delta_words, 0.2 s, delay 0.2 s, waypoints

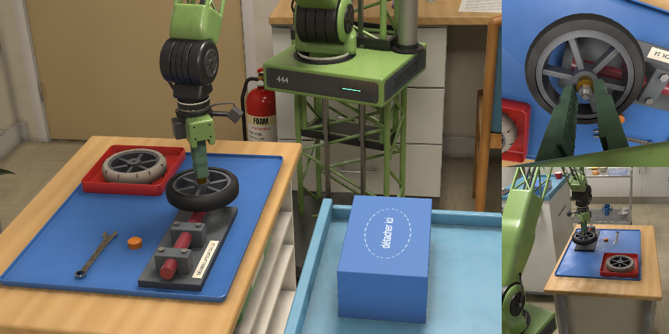R -148 750 1507, 0 100 0, 29 0 -96, 20. Base. Camera 1600, -3 44 90, 100 6 0

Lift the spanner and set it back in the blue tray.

R right 0 ccw 1 close 11 B500501500
